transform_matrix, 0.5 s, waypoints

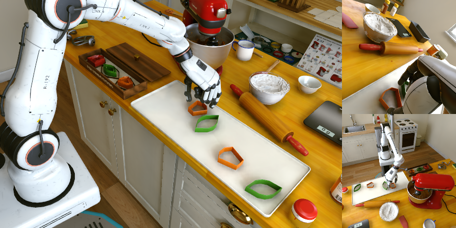R 660 -1 965, 0 0 -100, 55 -84 0, 44, tips 21 22 177, 21 112 178, 9 62 105, -14 57 94, -30 56 85. Base. Camera 39 -600 1649, 47 58 -67, 81 -58 6
matrix: 0.838 0.545 -0.002 0.660 0.545 -0.838 0.004 -0.001 0.000 -0.004 -1.000 0.965; gripper: 0.044; thumb: 0.021 0.022 0.177; index: 0.021 0.112 0.178; middle: 0.009 0.062 0.105; ring: -0.014 0.057 0.094; little: -0.030 0.056 0.085
base: 0.000 0.000 0.000

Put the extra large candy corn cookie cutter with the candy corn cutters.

matrix: 0.838 0.545 -0.002 0.660 0.545 -0.838 0.004 -0.001 0.000 -0.004 -1.000 0.943; thumb: 0.021 0.021 0.177; middle: 0.009 0.062 0.104; ring: -0.014 0.058 0.093; little: -0.029 0.055 0.084
